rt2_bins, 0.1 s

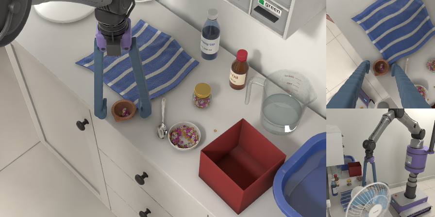R 828 277 31, -1 0 -100, 69 -72 0, 87. Camera 293 -381 1191, 42 40 -81, 68 -74 -1

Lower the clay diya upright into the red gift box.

0 128 128 128 128 128 128 138
